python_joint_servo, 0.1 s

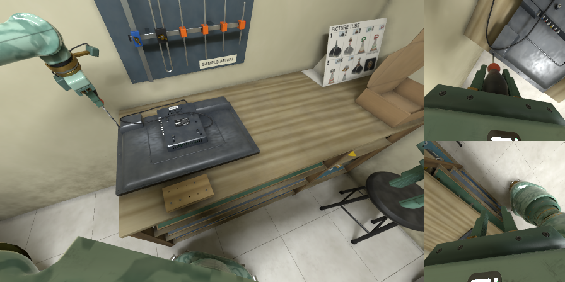R joints 96 81 -69 136 -124 126 101, 355 -328 968, -1 1 -100, -100 0 1, 30. L joints 120 72 -110 87 118 -93 6, 537 499 919, 16 6 -99, -59 -79 -14, 35. Torso joints 237. Base. Head 11 53. Camera 183 15 1263, 59 12 -80, 20 -98 0
right.servo_j([1.668, 1.416, -1.197, 2.373, -2.161, 2.192, 1.769])
right.gripper.move(0.030)
left.servo_j([2.086, 1.253, -1.929, 1.522, 2.056, -1.631, 0.104])
left.gripper.move(0.035)
torso.move(0.237)
base.move(0.000, 0.000, 0.000)
head.move(0.200, 0.921)

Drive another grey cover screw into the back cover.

left.servo_j([2.126, 1.256, -1.978, 1.538, 2.037, -1.596, 0.624])
left.gripper.move(0.000)
